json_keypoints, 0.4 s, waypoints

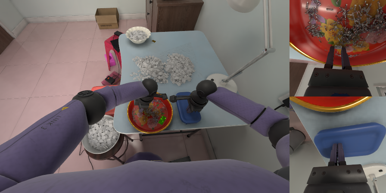R 325 -235 36, 0 0 -100, 100 -2 0, 2. L 363 -3 18, 0 22 -98, -100 0 0, 18. Camera 115 -7 542, 51 -4 -86, -7 -100 0
{"right": {"points": [325.0, -235.6, 155.9, 314.1, -234.8, 35.9, 335.8, -235.3, 35.9]}, "left": {"points": [363.5, -29.4, 135.6, 344.1, -3.4, 18.5, 382.3, -3.4, 18.4]}}

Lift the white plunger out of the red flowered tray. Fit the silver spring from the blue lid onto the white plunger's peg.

{"right": {"points": [325.0, -261.4, 213.9, 317.5, -210.8, 104.7, 340.2, -211.8, 105.1]}, "left": {"points": [363.9, 13.9, 201.8, 345.3, -10.1, 84.6, 377.6, -10.9, 84.1]}}
